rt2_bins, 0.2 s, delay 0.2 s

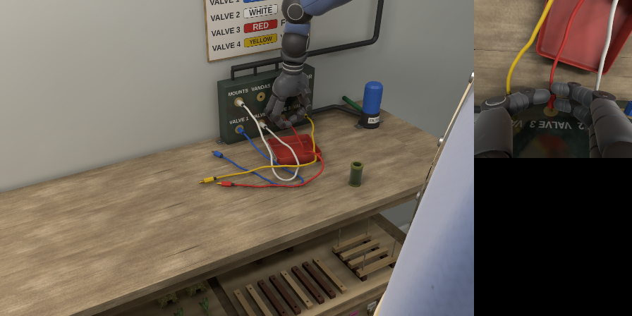R 776 -642 42, 9 -4 -100, 40 92 0, 3, tips 0 -16 160, 15 6 161, -15 12 161. Camera 99 365 650, 57 -64 -52, -76 -65 -3

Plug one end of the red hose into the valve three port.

0 132 126 129 127 127 131 255 128 128 128 128 128 128 128 128 128
